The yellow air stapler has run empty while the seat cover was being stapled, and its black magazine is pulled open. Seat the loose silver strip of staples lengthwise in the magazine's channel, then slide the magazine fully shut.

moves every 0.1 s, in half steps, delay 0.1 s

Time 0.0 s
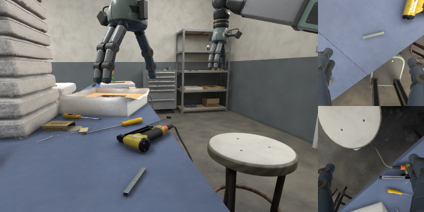C512 R563501456500600500444500417126t500425646i512574647m488574647e581448440 L486505354500600500556500583126t500575645i512426647m488426647e508451345

R500498500 L500498500
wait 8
L500500500500502500500t500499500i500501500m500501500
R504498503 L500510500500510500500t500488500i500512500m500512500
R507498507500502500500 L502522500500520500500i500512500m500512500
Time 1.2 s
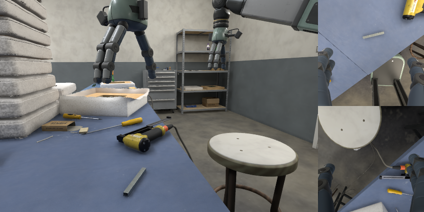C512 R563501456500600500444500417126t500425646i512574647m488574647e581448440 L486505354500600500556500583126t500575645i512426647m488426647e508451345

R513498510500504500500 L502536500500532500500t500489500i500511500m500511500
R514498512 L502546502500542500500t500493500i500511500m500511500
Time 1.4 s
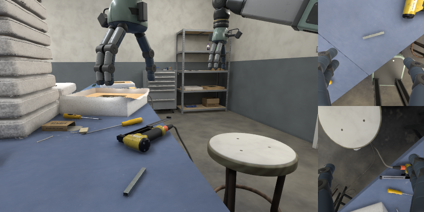C512 R564501456500600500444500417126t500425646i512574647m488574647e581448440 L486507354500600500560500580112t500566646i512436647m488436647e508452345

R514498512500504500500 L502554502500550500500t500494500i500511500m500511500
R514498514500504500500 L500560502500554500500t500495500i500511500m500511500
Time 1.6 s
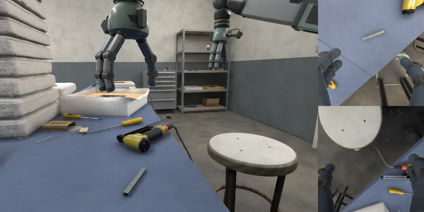C512 R565501457500600500443500418126t500425646i512574647m488574647e582448441 L486510354500600500568500574103t500561646i512441647m488441647e508455345

R516500517500506500500 L500562502500556500500t500494499i500511499m500511499
R518500517 L500562502500556500500t500493499i500511495m500511495
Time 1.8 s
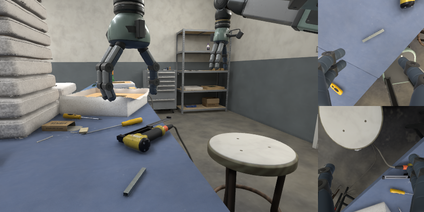C512 R566501458500600500442500419126t500425646i512574647m488574647e583448442 L486515355500600500578500563092t500557646i512448647m488448647e509459345

R518500517500506500500 L502562502500558500500t500492499i500512490m500512490
R518498517 L502562502500558500500t500491499i500513485m500513485
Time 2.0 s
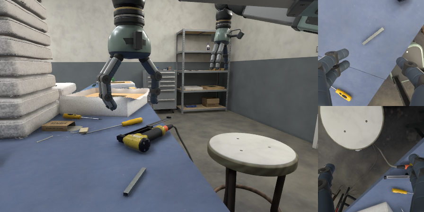C512 R567501460500600500440500420126t500425646i512574647m488574647e584448443 L486520355500600500587500550080t500553645i512456645m488456645e509464345

R518498517500506500500 L502562502500558500500t500491496i500511489m500511489
R518498517 L502562502500556500500t500491493i500503494m500503494
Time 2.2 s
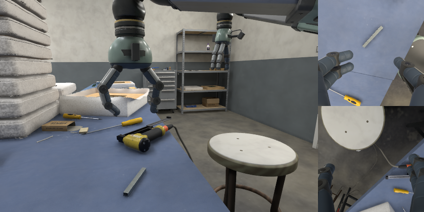C512 R568501461500600500439500420126t500425646i512574647m488574647e585448444 L486526355500600500594500535066t500548645i512465637m488465637e509468345

R516498517500506500500 L502558502500556500500t500490489i500502498m500502498
R514498514 L502554502500556500500t500488490
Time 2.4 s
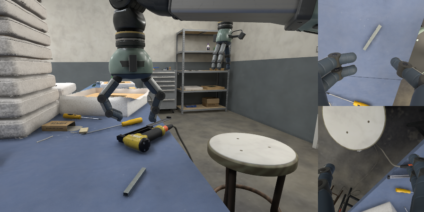C512 R570501462500600500438500421126t500425646i512574647m488574647e587448446 L486531355500600500598500519055t500542642i512470632m488470632e509472345

R514498514500504500500 L499548504500558500500t500490498i500505498m500505498
R514498512500504500500 L499542504500556500500t500501500i500501500m500501500
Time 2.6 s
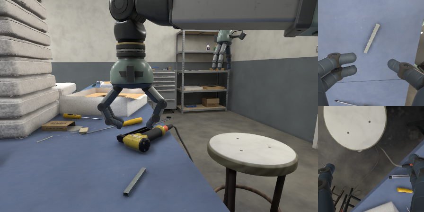C512 R571501464500600500437500422126t500425646i512574647m488574647e588448447 L486536355500600500600500503047t500534634i512470631m488470631e509476345

R512498512 L501544504500548500500t500501496
R510498512500504500500 L501550506500538500500t500500495
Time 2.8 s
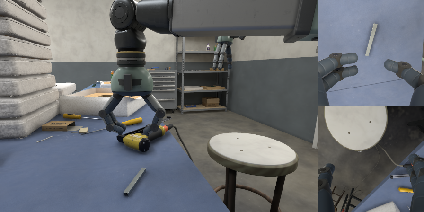C512 R572501465500600500436500423126t500425646i512574647m488574647e589448448 L486539356500600500599500487042t500531635i512472630m488472630e509479346

R511498510 L503556509500524500500t500498496
R511498510 L502560512t500497500i500504499m500504499
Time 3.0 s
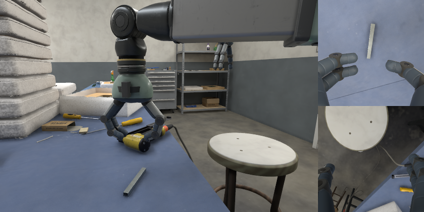C512 R573501466500600500436500423126t500425646i512574647m488574647e589448448 L486543356500600500597500475043t500532631i512471631m488471631e509483346

R509498507500502500500 L502556512t500499500i500500499m500500499
R507498507 L502548512i500499500m500499500
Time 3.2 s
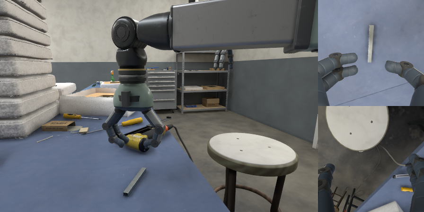C512 R574501466500600500435500424126t500425646i512574647m488574647e590448449 L486548357500600500596500470042t500531630i512472631m488472631e509487347

L503530509
R504500503500502500500
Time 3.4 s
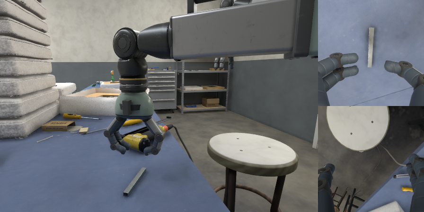C512 R574501467500600500435500424126t500425646i512574647m488574647e590448450 L487553358500600499595500470041t500530630i512472630m488472630e509490348

hold
hold
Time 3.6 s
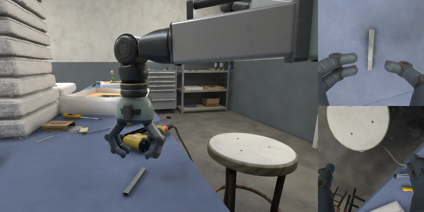C512 R575501467500600500435500424126t500425646i512574647m488574647e591448450 L487554359500600500595500470042t500530630i512471631m488471631e509492348

R500498500 L500498500
hold
hold
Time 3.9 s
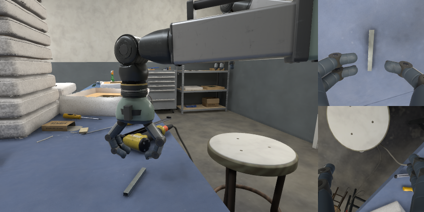C512 R575501468500600500434500425126t500425646i512574647m488574647e591448450 L487555359500600500595500470042t500530630i512471631m488471631e509492348

hold
R500496498 L500496500
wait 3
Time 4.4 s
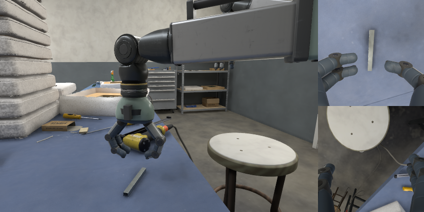C512 R575501467500600500434500425126t500425646i512574647m488574647e591448450 L487554359500600500595500470042t500530630i512471631m488471631e509492348

R500498500 L499516496t500493500i500506500m500506500
L497534493502500500500t500497500i500501500m500501500
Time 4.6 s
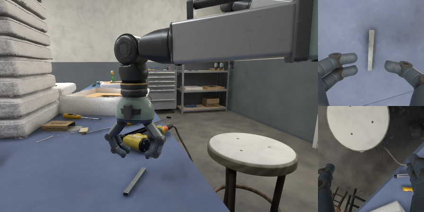C512 R575501467500600500434500425126t500425646i512574647m488574647e591448450 L487554359500600500595500470042t500530630i512471631m488471631e509492348

L495552491t500494497i500505498m500505498
L495560491t500497500i500505500m500505500
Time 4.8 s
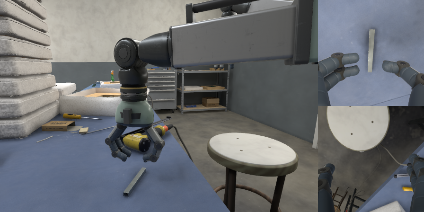C512 R575501467500600500434500425126t500425646i512574647m488574647e591448450 L486557358500600500595500470035t500526630i512474631m488474631e509494348

L497558493
L499552496t500499501i500504501m500504501
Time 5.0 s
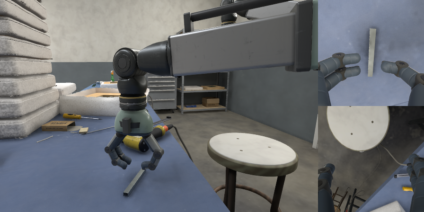C512 R575501467500600500434500425126t500425646i512574647m488574647e591448450 L486562358500600500595500470030t500524629i512477630m488477630e509497347

L500538498t500498500i500504500m500504500
L500526500t500497500
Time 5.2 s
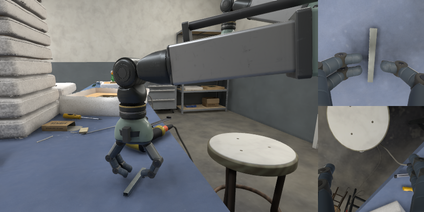C512 R575501467500600500434500425126t500425646i512574647m488574647e591448450 L486567357500600500595500470027t500523630i512479631m488479631e508501347

Lt500496500
Lt500497498i500503499m500503499
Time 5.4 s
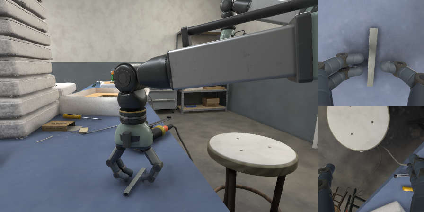C512 R575501467500600500434500425126t500425646i512574647m488574647e591448450 L486569357500600500595500470023t500522630i512481630m488481630e508504347

L500500500t500493496i500507497m500507497
Lt500499500i500501500m500501500
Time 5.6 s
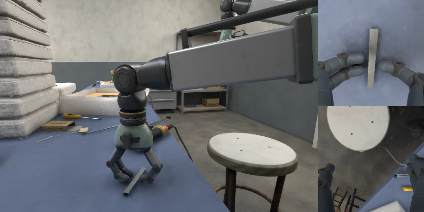C512 R575501467500600500434500425126t500425646i512574647m488574647e591448450 L486569357500600500595500470020t500519628i512482630m488482630e508504347

Lt500496499i500503499m500503499
Lt500502502i500497502m500497502
Lt500497502i500503502m500503502
Lt500497501
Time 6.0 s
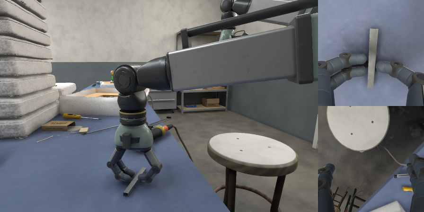C512 R575501467500600500434500425126t500425646i512574647m488574647e591448450 L486569357500600500595500470014t500516628i512485629m488485629e508504347

Lt500495500i500505500m500505500
Lt500496500i500505500m500505500
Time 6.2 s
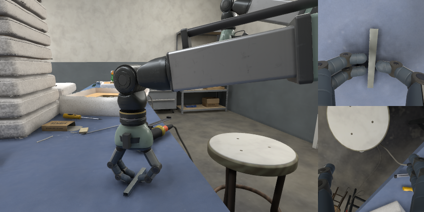C512 R575501467500600500434500425126t500425646i512574647m488574647e591448450 L486569357500600500595500470012t500515629i512486631m488486631e508504347

Lt500497501i500505500m500505500
Lt500501500i500501500m500501500
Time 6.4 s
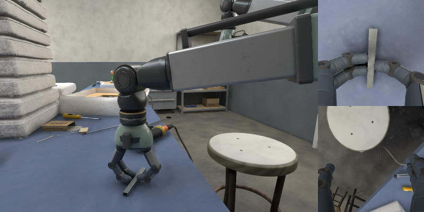C512 R575501467500600500434500425126t500425646i512574647m488574647e591448450 L486569357500600500595500470007t500513629i512488631m488488631e508504347

Lt500499498i500502498m500502498
Lt500498497
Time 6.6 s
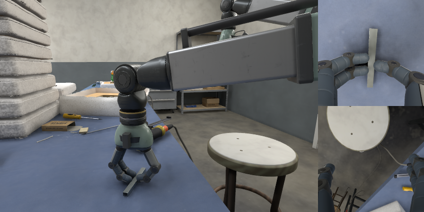C512 R575501467500600500434500425126t500425646i512574647m488574647e591448450 L486569357500600500595500470007t500513630i512489632m488489632e508504347

L500492500t500496498i500503498m500503498
L499476504
